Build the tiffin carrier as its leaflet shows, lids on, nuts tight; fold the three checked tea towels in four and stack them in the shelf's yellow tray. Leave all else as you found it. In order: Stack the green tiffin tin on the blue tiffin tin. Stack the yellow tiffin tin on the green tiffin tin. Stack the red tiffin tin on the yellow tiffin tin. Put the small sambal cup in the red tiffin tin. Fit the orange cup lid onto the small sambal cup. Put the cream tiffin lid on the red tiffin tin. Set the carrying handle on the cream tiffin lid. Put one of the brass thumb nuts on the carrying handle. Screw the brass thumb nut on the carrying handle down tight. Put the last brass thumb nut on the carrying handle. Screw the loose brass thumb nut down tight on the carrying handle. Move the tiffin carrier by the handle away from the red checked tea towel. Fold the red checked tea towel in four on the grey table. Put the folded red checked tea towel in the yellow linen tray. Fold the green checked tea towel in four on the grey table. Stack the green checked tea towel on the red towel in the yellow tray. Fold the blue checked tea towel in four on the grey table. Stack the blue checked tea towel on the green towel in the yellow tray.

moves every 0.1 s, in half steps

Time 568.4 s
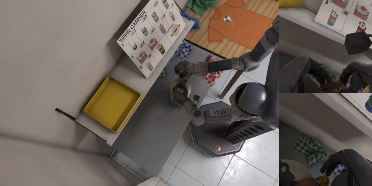C569 R524808391500600499428501570029t514525624i524567625m507569625r490540562l478540557e616778390 L522796366521547586597500476010t515466624i524440625m505441625r490457556l478458551e614770316

R504500499500468500500r500499503
R504500499501454501500l501500501
R503498500501442501500r500501502l501499502
R503498500499438501500
R503498503499438501500
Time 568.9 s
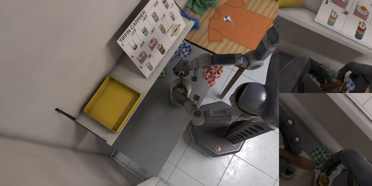C569 R524808391500600499404500527029t514525624i524568625m507569625r490540566l479539559e623780394 L522796366521547586597500476010t515466624i524440625m505441625r490457556l478458551e614770316

R501498501500438500500
R503500500500438500500
R501500499501438501500
R503498500501444501500
R503498500500468500500
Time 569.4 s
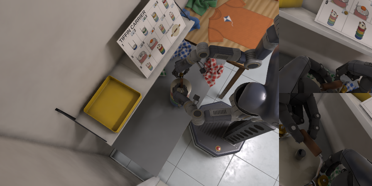C569 R524807391500600500403500474029t514525624i524568625m507569625r490540566l479539560e622780396 L522796366521547586597500476010t515466624i524440625m505441625r490457556l478458551e614770316

R503498500500490500500
hold
Rt501504500i500497500m500496500
hold
Ri500497500m500496500
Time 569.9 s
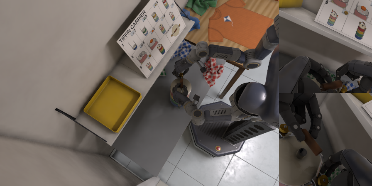C569 R524807391500600500404500472024t515527624i524566625m506566625r490540566l479539560e622780396 L522796366521547586597500476010t515466624i524440625m505441625r490457556l478458551e614770316

Rt500499500i500497500m500496500
Rt500498500i500497500m500496500 Lt502482494
R501500499i500497500m500496500
Ri500496500m500496500
Rm500496500
Ri500496500m500498500
Rt501507499i499498499m500498499
Rt502517496i499494498m499494497r500501498l500500498
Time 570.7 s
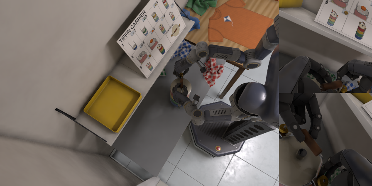C569 R524808391500600500404500473020t515525624i524561625m507560625r490540566l479539560e621780396 L522796366521547586597500476010t515466624i524440625m505441625r490457556l478458551e614770316

Rt502525492i498490496m499490495r500500497
Rt502524492i498488496m499489495l501500497
Rt502524492i498486495m499488494r500500497
R503498500500504500500r500500497l501501498
R503500500500526500500m500488495r500500497l500500498
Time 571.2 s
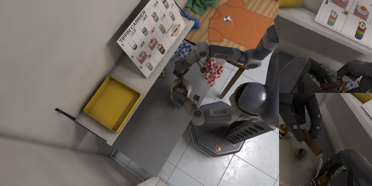C569 R524808391500600500404500473017t515529624i524561625m505559625r490540562l479539556e622780396 L522796366521547586597500476010t515466624i524440625m505441625r490457556l478458551e614770316

R503500500500546500500t501523492r500500497l500500498
R503498500500554500500
R503498497500556500500t502523492i498491496m499487494r500501497l500501498
R501498499500558500500
R501498499500558500500
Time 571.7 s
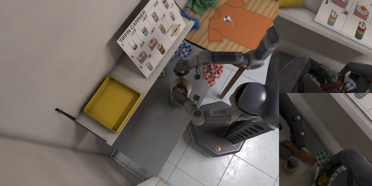C569 R524808391500600500402500517014t512529624i524557624m506560625r491540558l479540553e624780394 L522796366521547586597500476010t515466624i524440625m505441625r490457556l478458551e614770316

R501498499500558500500t506523492i498492497m500486493r499501499l500501498
R501498499500556500500
R503498497499556499500
R503498497499552499500t508523492r500502499
R503498497500532500500
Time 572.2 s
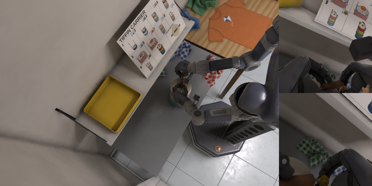C569 R524808391500600500427500569014t511530623i524558624m507560625r490542557l478541551e617779391 L522796366521547586597500476010t515466624i524440625m505441625r490457556l478458551e614770316

hold
hold
R501498499
Rt507516495i498494498m499489495
Rt502505499i500498500m500497499
Rt500499500i500501500m500501500 Li499505499
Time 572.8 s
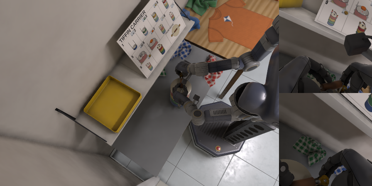C569 R524808391500600500430500572015t511529623i524558624m507561626r490543556l478541551e616778391 L522796366521547586597500476010t515466624i524440625m505441625r490457556l478458551e614770316

Rt500498500i500502500m500502500
Rt501497500i500504500m500503500
Rt501496500i500506500m500505500
Rt502496500i500507500m500506499r500500503l501498503
Rt503499501i500506501m500504500r500499504l500498505
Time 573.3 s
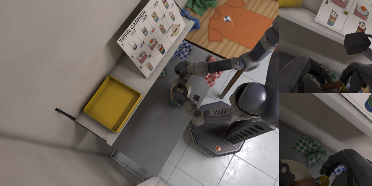C569 R524808391500600500430500572026t511525623i524564624m507567626r490543557l478541552e616778391 L522796366521547586597500476010t515466624i524440625m505441625r490457556l478458551e614770316

R503500500500496500500r500498507l500499504
R503500500500484500500t502501501l500500502
R504498502500468500500i500501500m499499500r500500503l500500502
R503498500499452501500r500500502
R503500500499442501500r500500502
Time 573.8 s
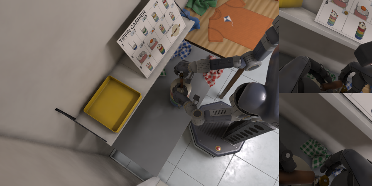C569 R524808390500600499416501554029t514525625i524568625m506568626r490541564l478540557e620779393 L522796366521547586597500476010t515466624i524440625m505441625r490457556l478458551e614770316

R503500500501440501500l501500502
R503498500501438501500
R503498500500438500500r500499501
R501498501500438500500l500500501
R501498501500438500500t501500500
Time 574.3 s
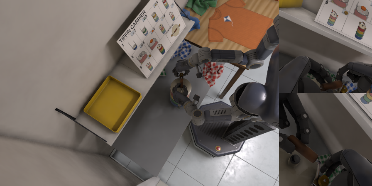C569 R524808391500600500400500498028t514525625i524568625m506568626r490540566l479539559e624780395 L522796366521547586597500476010t515466624i524440625m505441625r490457556l478458551e614770316

R503500500500444500500
R501500499500466503500
hold
hold
Rt500506500i500495500m500494500
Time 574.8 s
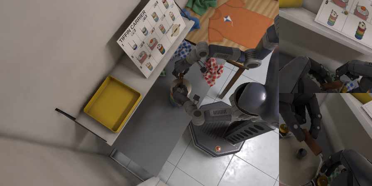C569 R524808391499600500404499472029t515525625i524568625m506568626r490540566l478539559e622780396 L522796366521547586597500476010t515466624i524440625m505441625r490457556l478458551e614770316

hold
Rt500501500i500495500m500494500
Ri500495500m500494499
Ri500495500m500494499
Ri500495500m500495500
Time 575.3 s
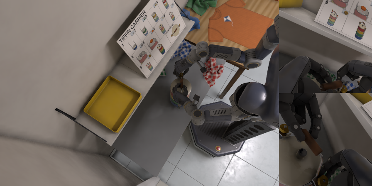C569 R524808391499600499404499472019t515525625i524560626m506559625r490540566l478539559e622780396 L522796366521547586597500476010t515466624i524440625m505441625r490457556l478458551e614770316

Rt500508498i499498499m500498499
Rt501518495i498494498m500495497r500501498l500500498
Rt502527492i498490496m500491495r500500497
Rt503527490i498488495m499489494l501500497
R503498500t502519494i499491496m500492496r500500497
Rt502520494i498489496m499491496r500500497l501501498
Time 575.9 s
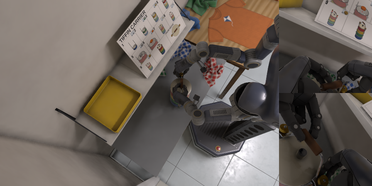C569 R524808391499600499404499472016t515529624i524561626m506559625r490540563l479539556e622780396 L522796366521547586597500476010t515466624i524440625m505441625r490457556l478458551e614770316

R501498499501504499500t502522492i498487495m500490495r500500497l501501498
R501498499501526499500t502525492i497486495m499489495r500500497l500500498
R501498499500546500500l500500498
R501498499500556500500r500501497l500500498
R503498497500558500500m500489495l500501498
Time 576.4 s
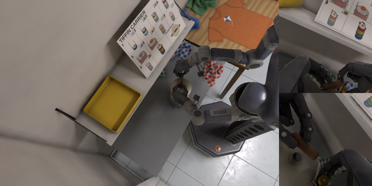C569 R524808391500600500400500501014t512530624i523559625m505559625r490540559l479540553e624780395 L522796366521547586597500476010t515466624i524440625m505441625r490457556l478458551e614770316

R501498499500558500500
R501498499500556500500t508524491i498490496m500488494r499501498l500501499 Lt501482493i499506498m500512494
R501498499500556500500e482496483
R501498499500558500500
R503498497500558500500r500502499l500501499
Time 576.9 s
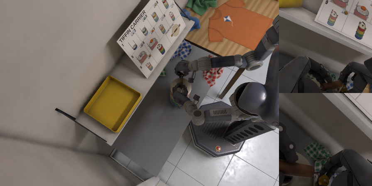C569 R524808391500600500412500548014t512530624i523558625m505560625r490542556l478541551e621779392 L522796366521547586597500476010t515466624i524440625m505441625r490457556l478458551e614770316

R501498499500552500500
R501498499499532499500
hold
Rt508523492i498488496m500487494
hold
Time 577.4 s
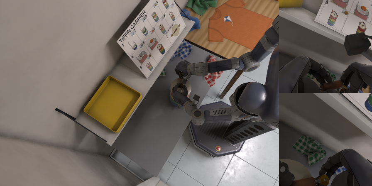C569 R524808391500600500430500572014t512531624i524559625m505560625r490543556l478542551e617778390 L522796366521547586597500476010t515466624i524440625m506441625r490457556l478458551e614770316

Rt506516495i498492497m500491496
Rt502505499i499498499m500497499
Rt500499500i500501500m500501500
Rt500498500i500502500m500502500
R503498497t500497500i500504500m500503500
Rt501496500i500505500m500505500
Rt502497500i500507500m501507500r500499502l500499501
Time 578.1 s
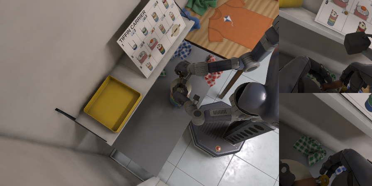C569 R524808391500600500430501572024t512526624i524564625m505565625r490543556l478542551e616778390 L522796366521547586597500476010t515466624i524440625m506441625r490457556l478458551e614770316

Rt503498500i500505500r500498506l500499504
Rt502500500m501503500r500498504l500498504
Rm501500500r500498507l501498506
R503498500501496501500t501500500
R503498500501482501500r500499505l500500503
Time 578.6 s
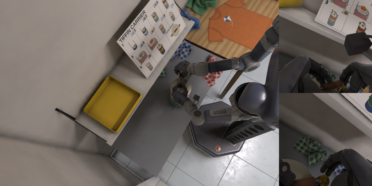C569 R524807390500600500428500570028t514525624i524568625m506568625r490540564l478539558e617778390 L522796366521547586597500476010t515466624i524440625m506441625r490457556l478458551e614770316

R503500500500468500500r500500502l500500502
R501500501500454500500
R503498500500442500500r500500501
R503498500499438501500
R503498500499438501500
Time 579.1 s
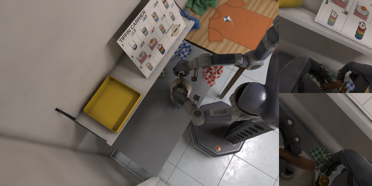C569 R524808391500600499404500527028t515525624i524568625m507568625r490540566l478539559e623780394 L522796366521547586597500476010t515466624i524440625m506441625r490457556l478458551e614770316

R503498500500438500500
R503500500501438501500
R503500500501438501500
R503500500500444500500
R501498501500468500500
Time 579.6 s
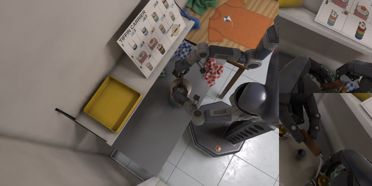C569 R524808391500600500403500477028t515525624i524568625m507568625r490540566l478539559e622780395 L522796366521547586597500476010t515466624i524440625m506441625r490457556l478458551e614770316

R503498500500490500500
hold
Rt500504500i500496500m500495500
hold
Ri500496500m500495500
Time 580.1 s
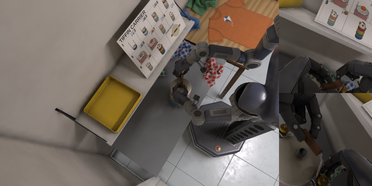C569 R524808391500600500404500472022t515528624i524565625m507564625r490540566l478539559e622780396 L522796366521547586597500476010t515466624i524440625m506441625r490457556l478458551e614770316

Rt500498500i500496500m500495500
Ri500496500m500495500 Lt502482494
Ri500496500m500495500
Ri500496500m500500499
Ri500496500
Rt501505499i499499499m499496498r500500499
Rt501512497i499496498m499492497r500500497l501500498
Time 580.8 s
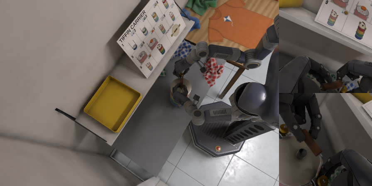C569 R524807391500600500404500472019t515526624i524559625m506561625r490540566l478539559e622780396 L522796366521547586597500476010t515466624i524440625m506441625r490457556l478458551e614770316

Rt501512498
Rt501512497i499495498m500492497r500500497l501501497
R503498500500504500500t501514497i499494498m500491497r500500497
R501498499500526500500t501516496i498493498m500490497r500500497l500500498
R501500499500548500500t501517495i499492498m499489496r500500497l500500498
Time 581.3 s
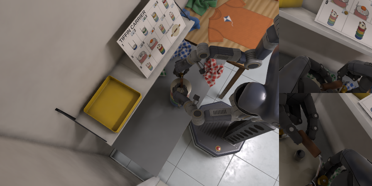C569 R524808391501600500402500481016t515528624i524558624m506560625r490540562l479540556e622780395 L522796366521547586597500476010t515466624i524440625m506441625r490457556l478458551e614770316

R503500500500556500500r500500497l500500498
R503500500500556500500t504518495m499489495l500501498
R503498500500556500500t506518495m500489495r500501497l500501498
R503498500500558500500t508520494i498493497m500487494l500501498
R501500499500558500500t507521493i497492497l500501498
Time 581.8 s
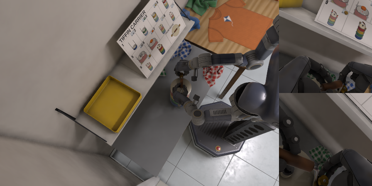C569 R524808391500600500408501538014t512529624i524557625m506559625r490541557l478541552e623780394 L522796366521547586597500476010t515466624i524440625m506441625r490457556l478458551e614770316

R503500497500558500500t507523492i497491496m499486493r500501499
R503498497500558500500
R503498497500552500500r499502499
R500498497500530500500i498490496
R500498497500510500500
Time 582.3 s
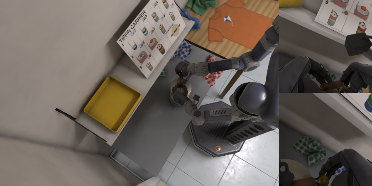C569 R524808391500600500430500572014t512530623i524558625m505559625r490542556l478542551e617778391 L522796366521547586597500476010t515465624i524440625m506440625r490457556l478458551e614770316

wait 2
Rt506516495i498493497m500490495
Rt502505499i499498499m500497499
Rt500499500i500501500m500501500
Rt500498500i500502500m500502500
Rt501497500i500503500m500503500
Rt501496500i500505500m500505500
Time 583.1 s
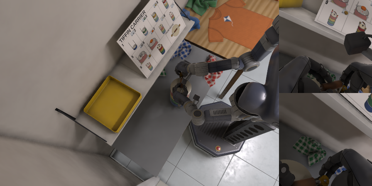C569 R524807391500600500430500572019t512527624i524560625m505562626r490542556l478542551e616778391 L522796366521547586597500476010t515465624i524440625m506440625r490457556l478458551e614770316

Rt502496500i500508500m501507499r500498503l500500503
Rt502499500r500498506l501498505
Rt502501501i500504501m501503500r500499505l501497505
Rm501500500r500500503l501498504
R503500500500496500500r500500502l500500503
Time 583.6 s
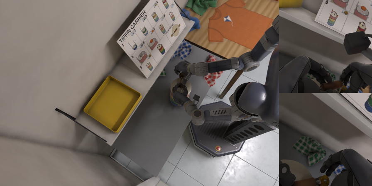C569 R524807391500600500430500572029t514525624i524568626m506569625r490541562l479539556e616778391 L522796366521547586597500476010t515465624i524440625m506440625r490457556l478458551e614770316

R503500500500484500500t501500500r500500502l500500502
R503500500500468500500r500500502l500500502
R503500500499452501500r500500502
R503498500499442501500r500500502
R504498502501440501500r500500502
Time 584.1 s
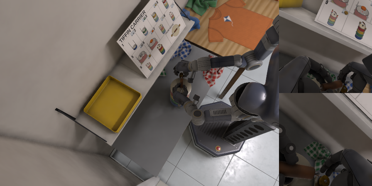C569 R524808391500600499410501544028t515525624i524568626m506568625r490541565l478539559e622780394 L522796366521547586597500476010t515465624i524440625m506440625r490457556l478458551e614770316

R503498500501438501500
R503498500500438500500
R503500500500438500500
R503500500500438500500
R503498500500444500500 Lt503482493i498507498
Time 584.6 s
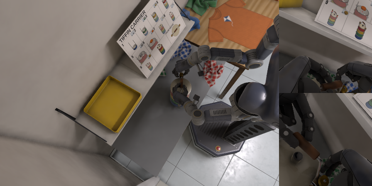C569 R524808391501600500401500487028t515525624i524568626m506568625r490541566l478539559e623780396 L522796366521547586597500476010t515465624i524440625m506440625r490457556l478458551e614770316

R501498499500466503500
hold
hold
Rt500505500i500494500m500495500
hold
